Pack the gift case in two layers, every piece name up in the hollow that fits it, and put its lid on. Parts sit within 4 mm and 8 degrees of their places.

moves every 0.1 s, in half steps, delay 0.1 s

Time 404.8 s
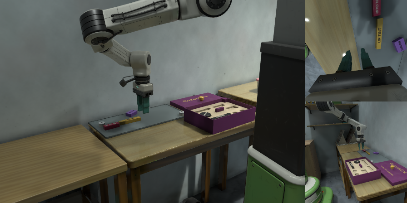C518 R481612556501600500446501584030e454513488

R387506502
R388506500
R405512499
R434522501
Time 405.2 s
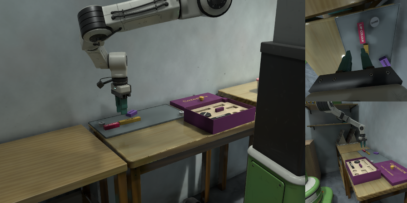C518 R460613556501600500446501584030e454512486

R464524500
R485512499
R496502499
hold
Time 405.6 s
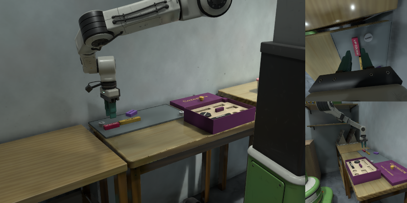C518 R450617556501600500446501584030e455516486

hold
R502514501
R500528500
R499540502e503520516
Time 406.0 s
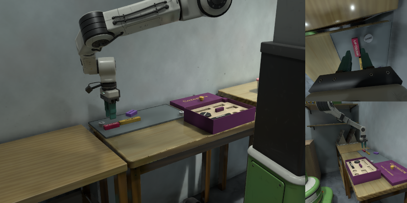C518 R450619556500600500446500584030e455516486

R499542502e505522516
R500536500
R501526498499500502500
R501514498
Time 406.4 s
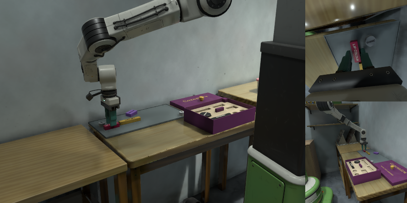C518 R450628556500600499446500584030e456522489

hold
R500500500
hold
R500500500500500500487
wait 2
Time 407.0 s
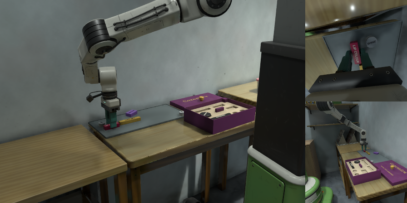C518 R450628556500600499446500584030e457522489

hold
hold
hold
R502494501
R502476501
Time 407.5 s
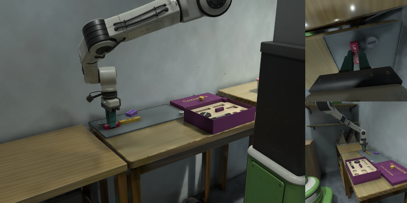C518 R450628556500600499446500584020e457522489

R500454500
R502430501
R509416503
R537426510498500499500e489448502
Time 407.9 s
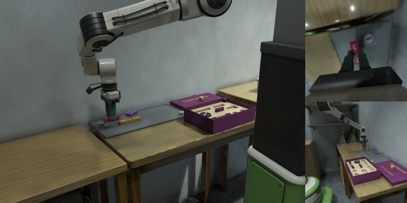C518 R451617556499600499446500584020e455517487

R569448520e494478511
R594470528e500510513
R604486529e502520526
R607494533e501516547
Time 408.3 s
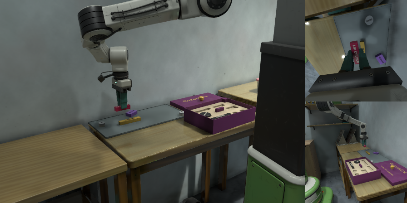C518 R469607562500600499446501584020e454513489

R609498533e502518556
R609500533e505522561
R610500531e508524568
R610498531e513526574
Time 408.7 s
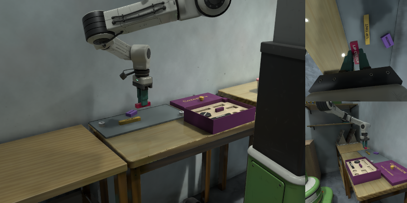C518 R489607568500600499446501584020e455516499

R610498531e518528578
R609498533e523530582
R609500533e530534584
R610500531e536534586
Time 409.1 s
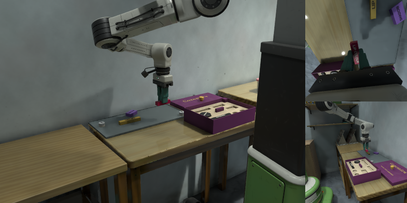C518 R515607575500600499446501584020e460524520

R610498531e543532589
R609498533e550532589
R607498533e557530587
R608498531503498499500e564530583
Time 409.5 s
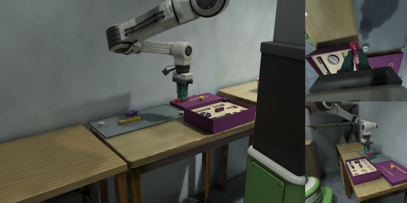C518 R539607582500600499446501584020e471530539

R610498531e571528582
R610500531e578524580
R609500533
R607502533
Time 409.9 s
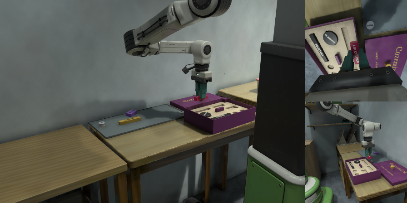C518 R559607588500600499445501584020e483534552

R602506531500500500500
R579516523
R550522513
R523516506
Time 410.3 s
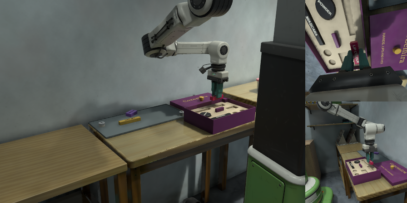C518 R579610594500600499445501584020e502540565

hold
hold
hold
hold
R500510500
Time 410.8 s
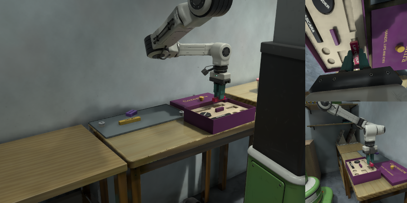C518 R580611594500600499445501584020e503540565

R500522500e504504499
R500530500
R500530500
R501526498
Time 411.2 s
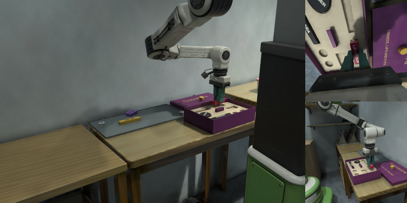C518 R580616594500600499445501584020e504542564

R500520500
R500516500
R500512500
hold
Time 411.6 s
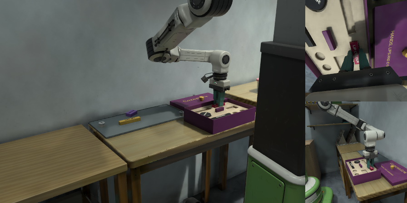C518 R580620594500600499446501584020e505543564

hold
hold
R500498500498500499522
hold
hold
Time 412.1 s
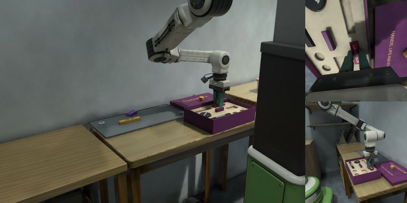C518 R580620594500600499445501584020e505544564

hold
hold
hold
hold
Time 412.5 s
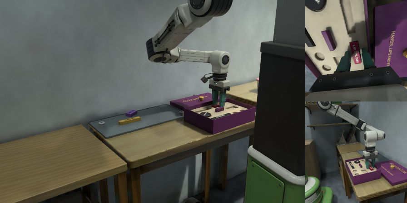C518 R580620594500600498445501584041e505544564

hold
R502488501
R502466501
R497442501
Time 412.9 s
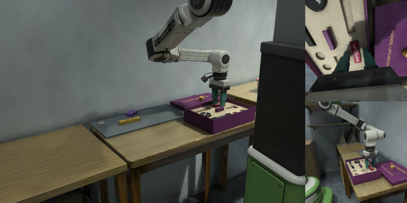C518 R580618594500600498446501584042e505544564

R490426499e479462512
R468428500502498501500
R438444502503494499500
R410466503502490494500
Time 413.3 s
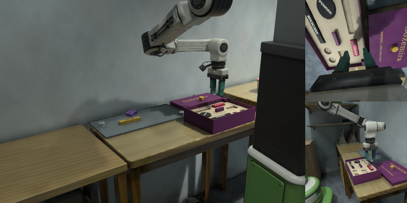C518 R575604594500600500445500583042e500537565

R396484502502488494500
R391498503504486495500e417490427
R389506504504486495500e425490423
R389510504506486496500e433492418
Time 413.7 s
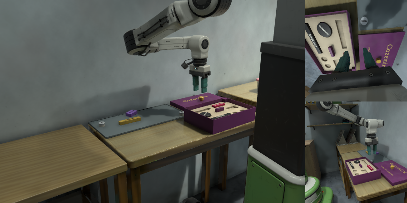C518 R553601595505600502437501578042e483534552

R389510504506486496500e442494417
R389510504506486496500e449494419
R389510504504486495500e457494422
R389510502504486495500e465494424
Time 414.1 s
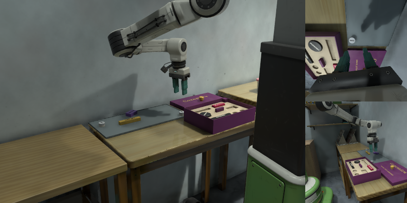C518 R527604596508599507429501570042e468532531

R389510504506486496500e472496429
R389510504506486496500e476498435
R389510504506488496500e482498441
R389510504506488496500e487500447
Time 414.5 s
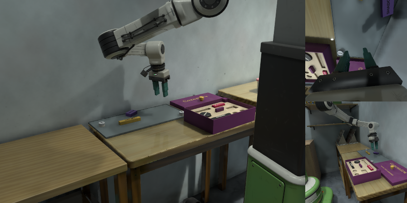C518 R506606597511599511423501563042e463532520

R389510504508486496500e491502452
R391516505507486498500
R395524504505488498500
R415534502503490497500
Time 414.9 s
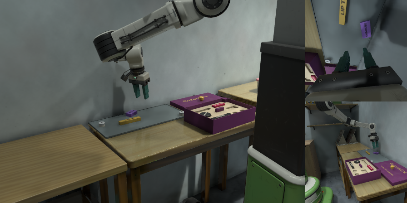C518 R482609598512598517417500556042e461532510

R445542500
R474534502502498501500
R491516501
hold
